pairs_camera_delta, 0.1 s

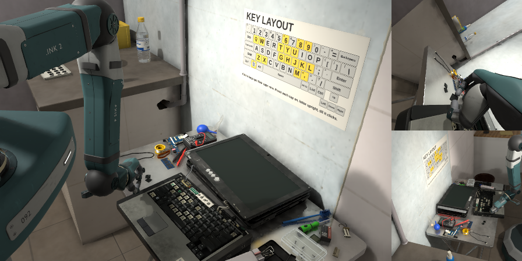R -171 164 987, 30 62 72, 4 -76 64, 5, tips 17 31 107, 18 58 109, 7 44 68. Base. Camera 695, 0 -86 -51

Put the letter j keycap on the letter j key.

position x=+3 y=+4 z=-7 rotation rx=+0.4 ry=+0.4 rz=-9.1 grip=-3 thumb thumb_x=+0 thumb_y=+1 thumb_z=-1 index index_x=+0 index_y=-3 index_z=-2 middle middle_x=+0 middle_y=+0 middle_z=+0 | base forward=+0 left=+0 turn_left=+0.0
